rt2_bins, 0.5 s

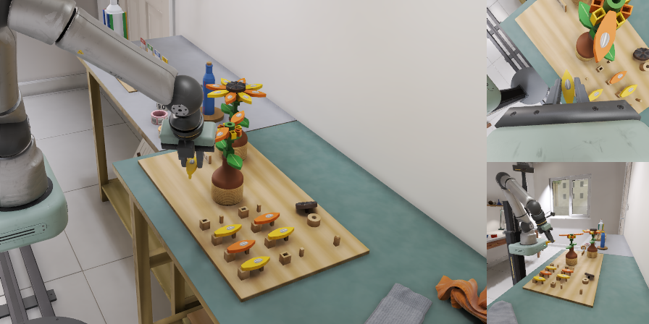R 393 -210 181, 24 35 -91, 83 -55 1, 24. Base. Camera -49 -1157 816, 44 73 -52, 87 -49 5

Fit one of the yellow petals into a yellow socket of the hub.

0 124 144 161 128 127 198 255 128 128 128
